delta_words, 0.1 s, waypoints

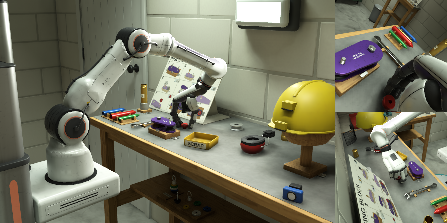R 72 512 1670, 0 100 0, -82 0 57, 34, tips 21 39 176, 34 95 178, 9 95 177, -15 61 81, -32 59 73. Base. Camera 533, 0 26 96, 100 1 0

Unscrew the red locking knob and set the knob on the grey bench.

R right 0 cw 1 open 11t501493500i500504500m500504500r501495507l501498505 B500500500
